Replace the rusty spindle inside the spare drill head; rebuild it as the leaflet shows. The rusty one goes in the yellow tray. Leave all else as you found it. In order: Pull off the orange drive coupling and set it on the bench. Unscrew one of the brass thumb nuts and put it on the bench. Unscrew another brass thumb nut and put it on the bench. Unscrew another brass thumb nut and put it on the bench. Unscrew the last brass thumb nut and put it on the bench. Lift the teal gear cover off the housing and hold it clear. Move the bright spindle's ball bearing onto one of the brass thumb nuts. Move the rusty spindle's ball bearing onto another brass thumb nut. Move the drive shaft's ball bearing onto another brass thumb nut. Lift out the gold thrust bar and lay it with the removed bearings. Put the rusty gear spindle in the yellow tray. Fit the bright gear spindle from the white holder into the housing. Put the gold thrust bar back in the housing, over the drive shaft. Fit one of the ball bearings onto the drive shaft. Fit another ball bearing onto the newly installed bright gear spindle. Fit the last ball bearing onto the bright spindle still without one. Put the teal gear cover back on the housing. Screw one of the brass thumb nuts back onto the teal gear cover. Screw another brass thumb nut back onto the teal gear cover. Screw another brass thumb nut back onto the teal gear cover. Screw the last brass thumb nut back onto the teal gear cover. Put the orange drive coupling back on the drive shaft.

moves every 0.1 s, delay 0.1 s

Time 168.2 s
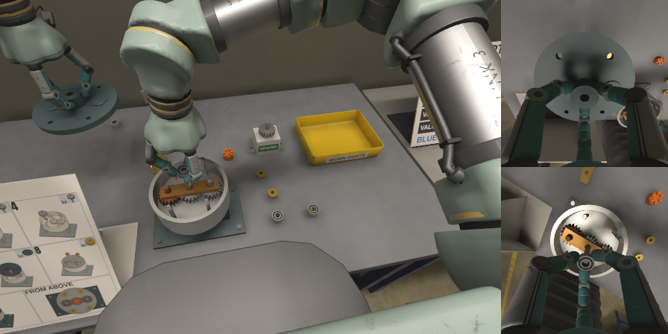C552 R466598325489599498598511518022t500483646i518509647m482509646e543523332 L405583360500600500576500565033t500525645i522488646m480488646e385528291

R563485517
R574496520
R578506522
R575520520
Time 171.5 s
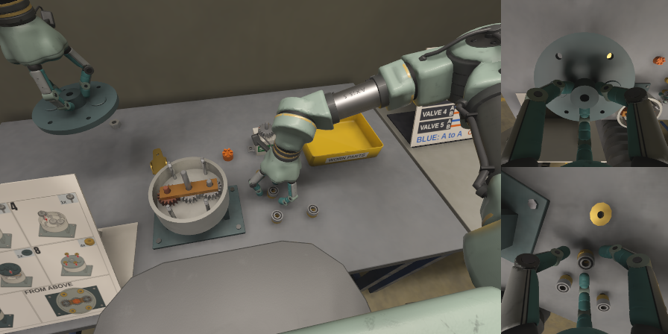C552 R513641339489599498598511518051t500466646i529516647m471517646e582551333 L404583360500600500576500565033t500525645i522488646m479488646e384528291

R501472498500501500500 Lt501472485
R500453498500508500500 Lt501472485
R497437497500518500500 Lt501472485
R492426495500529500500 Lt501472485
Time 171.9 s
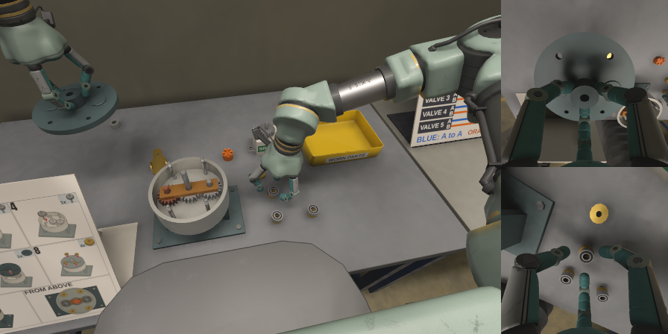C552 R512632339489599498598511514052t500466646i529517647m471517646e584544331 L404583360500600500576500565033t500525645i522488646m479488646e384528291

R487422494500537499500e492456494 Lt501472485
R478424491500542499500e481455496 Lt501472485
R468428487499545499500 Lt501472485
R454440482499545499500 Lt501472485
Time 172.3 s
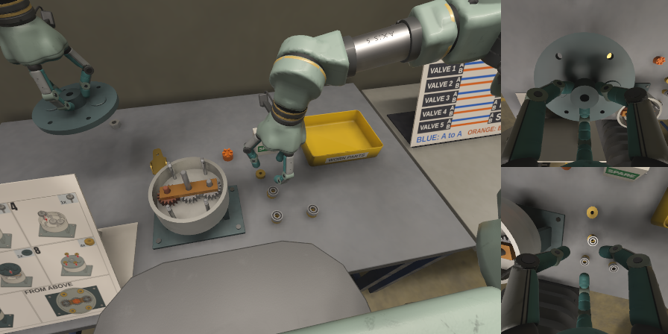C552 R507608338490599503596511475052t500466646i529517647m471517646e580530330 L404583360500600500576500565033t500525645i522488646m479488646e384528291

R442452479499546499500 Lt501472485
R433469476499545499500 Lt501472485
R427483474499546499500 Lt501472485
R425495473499546500500 Lt501472485
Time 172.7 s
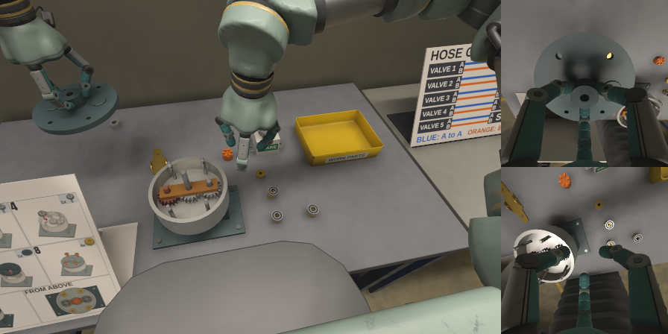C552 R489593332493600506572509431052t500466646i529517647m471517646e559521332 L404583360500600500576500565033t500525645i522488646m479488646e384528291

R427506474499545500500 Lt501472485
R444525479500540500500 Lt501472485
R464542486500533501500 Lt501472485
R484547493500522501500 Lt501472485
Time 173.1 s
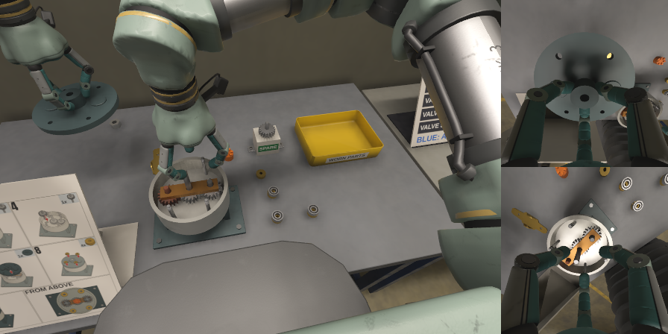C552 R468597325498600508532508406052t500466646i529517647m471517646e536526333 L405584360500600500576500565033t500525645i522488646m479488646e385528292

R495542497 Lt501472485
R500531498 Lt501472485
R501522498 Lt501472485
R500516498 Lt501472485
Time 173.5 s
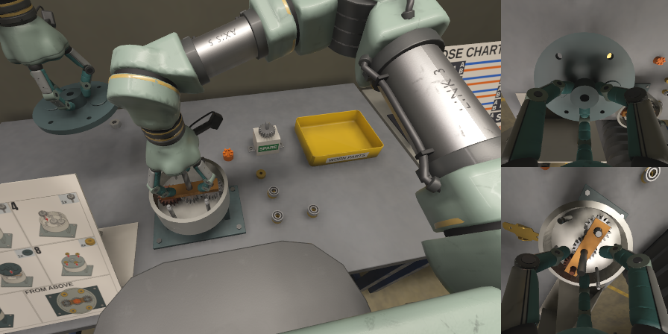C552 R465610323498600508518508402052t500466646i529517647m471517646e532534334 L405583360500600500576500565033t500525645i522488646m479488646e385528291

R501514498 Lt501472485m530516481
Lt501472485
R502504499 Lt501472485
Lt501472485
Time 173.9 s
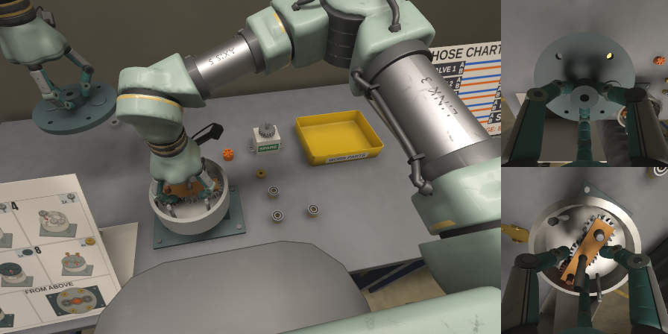C552 R465614323498600508518508402052t500466646i529517647m471517646e532537335 L405583360500600500576500565033t500525645i522488646m479488646e385528291

Lt501472485
Lt501472485
Ri501500500 Lt501472485
Rt500505502i495496500m505497500 Lt501472485
Ri496497501m504497501 Lt501472485
Rt500506501i497497501 Lt501472485
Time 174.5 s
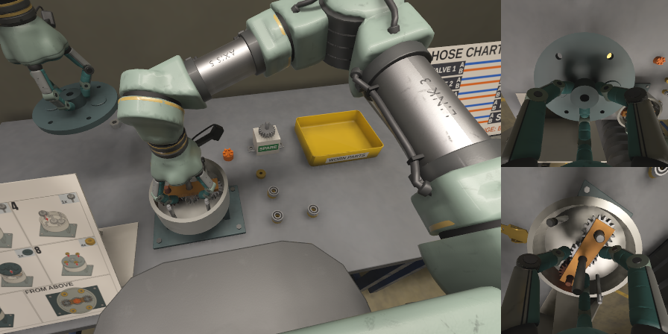C552 R465615323498600508518508402046t500470648i526516647m472516647e532537335 L405583360500600500576500565033t500525645i522488646m479488646e385528292

Rt500508500i496496501m505497501 Lt501472485
Rt500509499i495495499m506497499 Lt501472485
Rt500509499i494494498m509496498 Lt501472485
Rt500510498i496495498m509495497 Lt501472485
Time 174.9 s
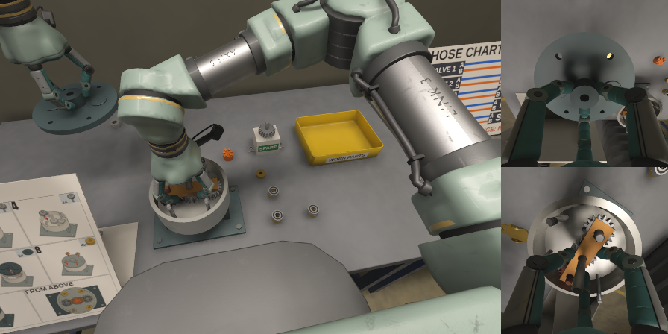C552 R465614324498600508518508402041t500475649i524515648m473516648e532537335 L405583360500600500576500565033t500525645i522488646m479488646e385528292

R502500499t500511497i499495498m509494497 Lt501472485
Rt500513496i501495498m508493497 Lt501472485
Rt500515494i502494498m507492497 Lt501472485
Rt500516493i502493498m507491497 Lt501472485i465524471
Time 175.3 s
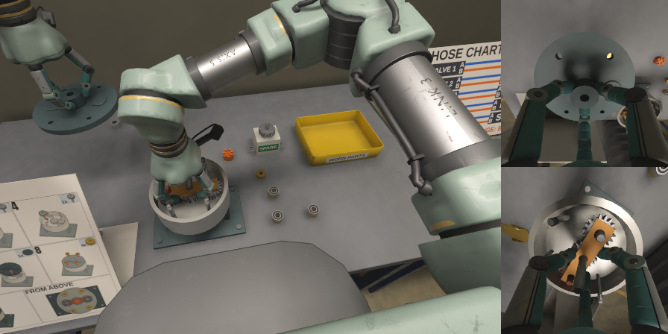C552 R465614324498600508518508402040t500477649i526516647m474517648e532537335 L405584360500600500576500565033t500525645i522488646m479488646e385528292

Lt501472485
Lt501472485
Lt501471485
Lt501471485
R502497498 Lt501472484
R503495498 Lt501471484
R502492498 Lt501471484
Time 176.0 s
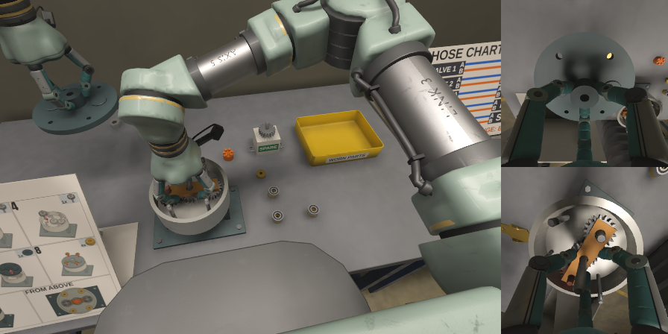C552 R465614324498600508518508402040t500478648i526517647m474517648e532537335 L405583360500600500576500565033t500525645i522488646m479488646e385528291

R502490498 Lt501471484
R502488498 Lt501472484
R502488498 Lt501472484
R502489499 Lt501471484
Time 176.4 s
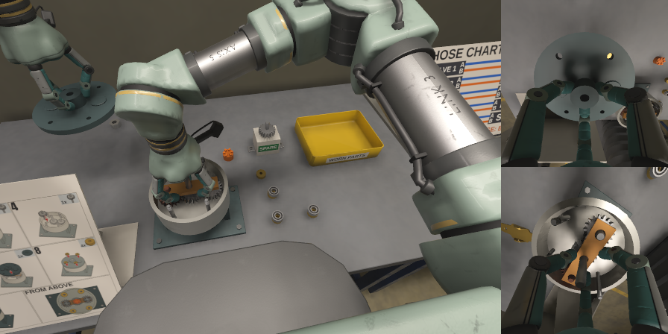C552 R465612323498600508518508402040t500478648i527517647m475517648e532535334 L405583360500600500576500565033t500525645i522488646m479488646e385528291

R502489499 Lt501472485
R502488499 Lt501472485
R502486498 Lt501472484
R502482498 Lt501471484
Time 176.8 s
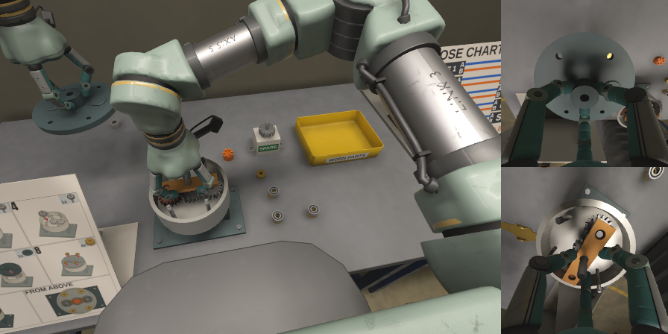C552 R465609324498600508518508402040t500478648i527517647m475518648e533533334 L405583360500600500576500565033t500525645i522488646m479488646e385528291

R502477498 Lt501472484
R502472499 Lt501472485
R502470499 Lt501472485
R502470499 Lt501472484
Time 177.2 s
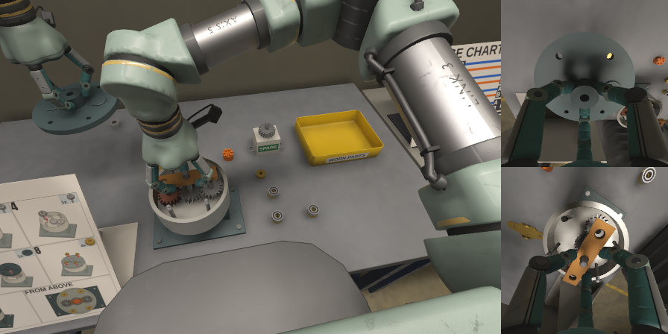C552 R465601323498600508518508402040t500478648i527516647m476518648e534528333 L405583360500600500576500565033t500525645i522488646m479488646e385528291

R501472499 Lt501471484
R502480499 Lt501471484
R502488499 Lt501472484
Lt501472484
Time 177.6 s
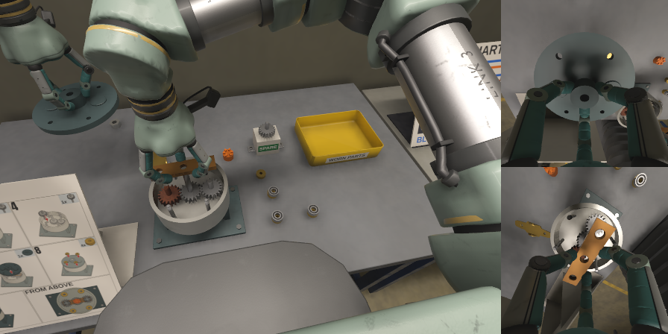C552 R465595324498600508518508402040t500479648i527516647m476519648e534524332 L405583360500600500576500565033t500525645i522488646m479488646e385528291

Lt501472484
Lt501472484
Lt501472485
Lt501472485m529516481
Lt501472484
Lt501472484
R502498498 Lt501472484
Lt501472484
Lt501472484
Lt501472485
Lt501472485
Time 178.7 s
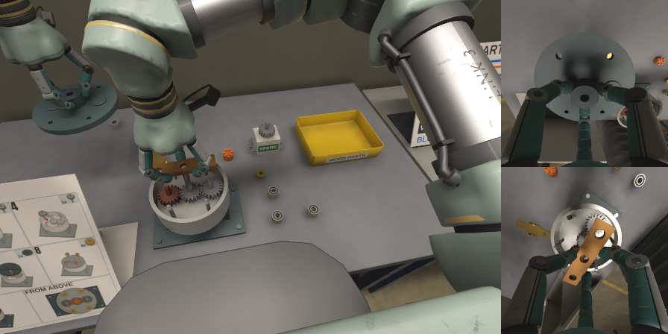C552 R465595323498600508518508402040t500479648i527516647m476519648e534524332 L405583360500600500576500565033t500525645i522488646m479489646e385528291

Lt501472484
R509497499 Lt501472484
R520497499 Lt501472484
R536497499 Lt501472484
R550497498 Lt502472485
R560498498500501500500 Lt502472485
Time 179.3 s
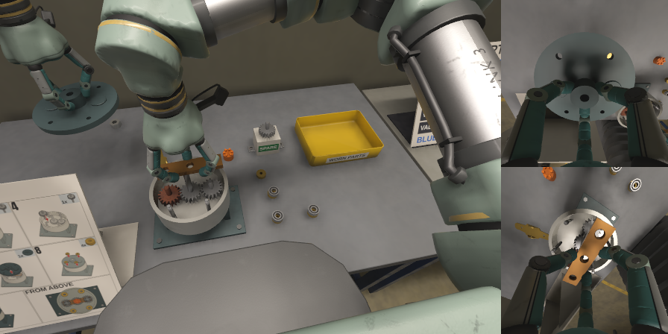C552 R472594324498600508518508402040t500479648i527516647m476519648e543523333 L405584360500600500576500565033t500525645i522488646m479489646e385528291

R564498497 Lt502472484
R566499497 Lt502472484
R566499497500501499500 Lt502472484
R565503497500502499500e563502490 Lt502472484
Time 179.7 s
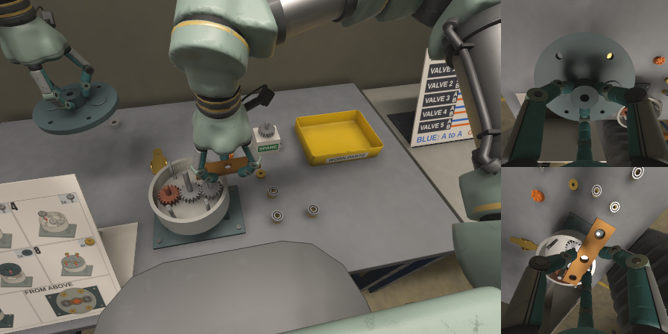C552 R491594323498600508517508402040t500479648i527516647m476519648e563523332 L405583360500600500576500565033t500525645i522488646m479489646e384528291

R563509497e562507488 Lt502472485
R559520497e557513488 Lt502472485
R554531497500501500500 Lt502472484
R546541498500502500500 Lt502472484
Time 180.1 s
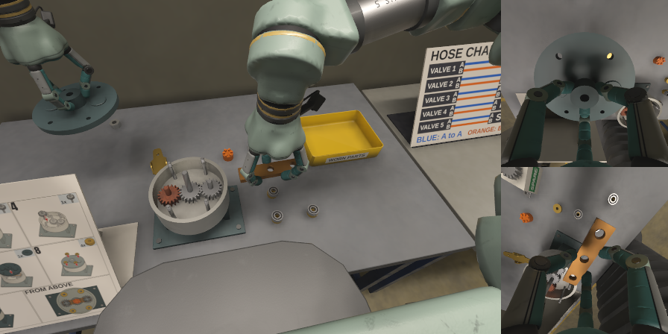C552 R511599323498600508516508402040t500479648i527516647m476519648e582526328 L404583360500600500576500565033t500525645i522488646m479489646e384528291

R537549498 Lt502472484
R528554498 Lt502472484
R519558498500501499500 Lt502472484
R513558498 Lt502472485
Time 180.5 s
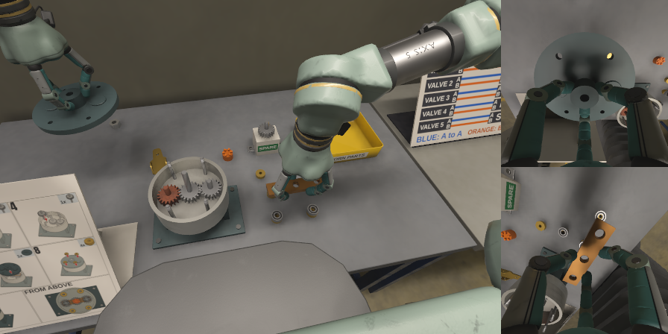C552 R522615323498600508514508401040t500479648i527516647m476519648e591538328 L404583360500600500576500565033t500525645i522488646m479489646e384528291

R508555498 Lt502472485
R505546498e498533505 Lt502472484
R502533498e498524504 Lt502472484
R501521498e497515503 Lt502472484
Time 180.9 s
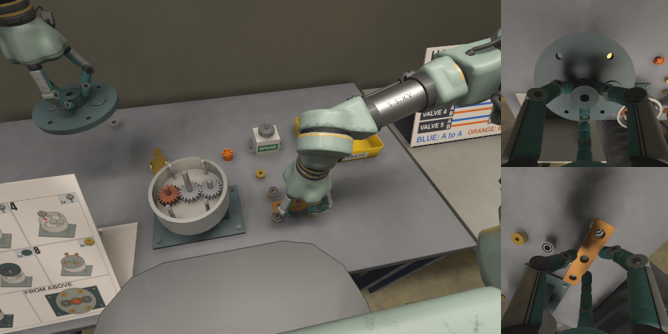C552 R525632323499600507513508401040t500479648i527516647m476519648e590550329 L404583360500600500576500565033t500525645i522488646m479489646e384528291

R500513498e499510502 Lt502472484
R501508498e499507501 Lt502472485m529515481
Re498503501 Lt502472485
Lt502472484
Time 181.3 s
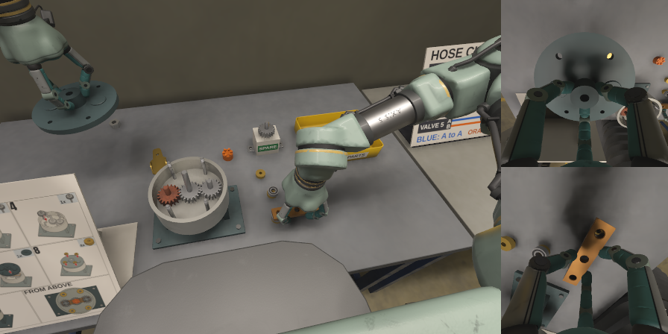C552 R525637323499600508514508401040t500479648i527516647m476519648e590552330 L404583360500600500576500565033t500525645i522488646m479488646e384527291

Lt502472484
R500499499 Lt502472484
Lt502472484
R500499499t500505499i498498500m505493498 Lt502472485
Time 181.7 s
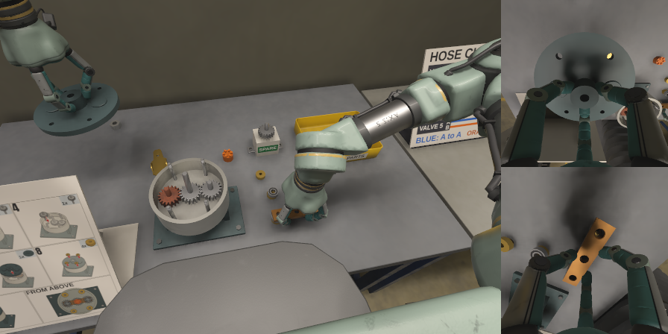C552 R525639323499600508513508401040t500479648i528516647m476519647e590553330 L404584360500600500576500565033t500525645i522488646m479488646e384528291

Rt500502500i499499500m501497500 Lt502472485
Rt500499500i501500500m499500500 Lt502472484
R501498499t500499499i502501500m498501500 Lt502472484
R501495499t500497499i504501500m496501500 Lt502472484
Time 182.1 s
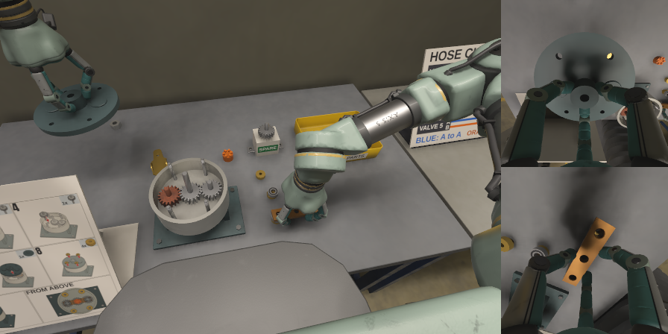C552 R525639323499600508514508401043t500476648i528517647m475520648e590553330 L404584360500600500576500565033t500525645i522488646m479488646e384528292

R501486499t500496500i504502500m495502500 Lt502472485
R500473499500501501500t500488499i507503499m492502499 Lt502472485
R499455499500503501500t500491499i505502500m494500499 Lt502472484
R496440498499506500500i501500500m498497500 Lt502472484
